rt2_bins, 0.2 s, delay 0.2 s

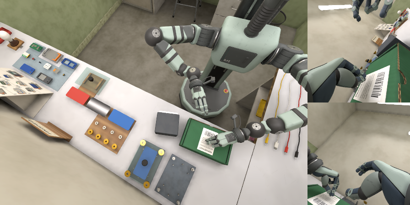R 497 -83 177, 71 56 -44, 54 -4 84, 49, tips 13 9 105, 20 70 105, 5 70 105, -8 34 55. L 608 -8 94, 40 -47 -78, -51 60 -62, 0, tips 13 -37 103, 20 -41 105, 5 -40 105, -9 -35 52. Base. Camera 740 -191 809, -29 -18 -94, -39 92 -6

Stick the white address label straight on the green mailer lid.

0 128 128 128 128 128 128 99 128 128 128 128 128 128 128 128 128 128 128 128 128 128 126 128 128 128 255 128 129 128 128 129 128 128 128 129 128 128 127 128 128 128
